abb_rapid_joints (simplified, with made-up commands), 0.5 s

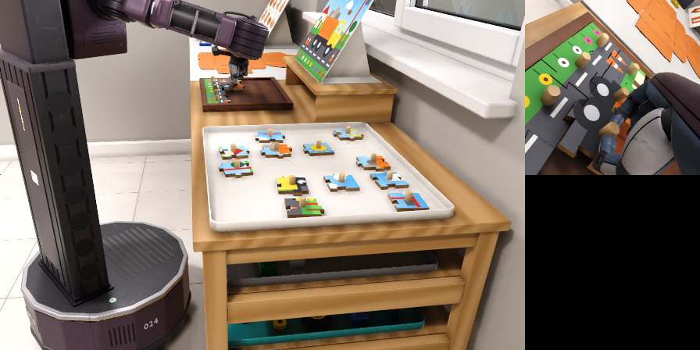R joints 65 53 -81 112 69 -48 4, 464 -102 775, 0 0 -100, 57 82 0, 2, tips 15 28 90, 15 48 92, 5 38 54, -9 36 48, -18 35 44. Torso joints 557. Base. Camera -492 -1239 1161, 63 65 -43, 73 -69 2
MoveAbsJ [65.1,53.4,-81.2,112.1,69.4,-48.4,4.3], v10, fine, tool0;
g_MoveTo 1.9;
Set_thumb [15.3,28.3,90.0];
Set_index [15.2,48.1,92.3];
Set_middle [5.1,37.5,54.3];
Set_ring [-8.8,35.8,48.0];
Set_little [-18.3,35.1,43.7];
Set_torso [557.5];
Set_base [0.0,0.0,0.0];

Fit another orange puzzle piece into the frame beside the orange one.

MoveAbsJ [64.7,54.3,-82.5,108.3,79.3,-42.9,-4.1], v40, fine, tool0;
g_MoveTo 0.0;
Set_thumb [15.9,32.6,88.2];
Set_index [16.2,44.0,90.0];
Set_middle [5.1,37.1,55.0];
Set_ring [-9.0,35.9,47.8];
Set_little [-18.0,35.2,43.6];
Set_base [-0.1,-0.1,0.0];
